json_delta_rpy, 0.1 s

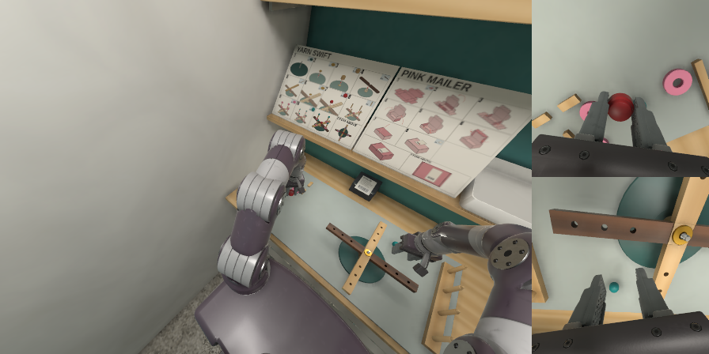R 513 -155 130, 14 5 -99, -30 95 1, 42. L 482 342 70, 0 1 -100, -75 66 0, 32. Base. Camera 0 55 813, 47 46 -75, 70 -72 0

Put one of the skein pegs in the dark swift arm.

{"right": {"position": {"x": 12.4, "y": -20.8, "z": 1.5}, "rotation": {"roll": 0.4, "pitch": -2.1, "yaw": -3.3}, "grip": 0.37}, "left": {"position": {"x": -2.0, "y": -24.3, "z": 5.2}, "rotation": {"roll": -0.1, "pitch": -0.1, "yaw": 3.3}, "grip": 0.24}}
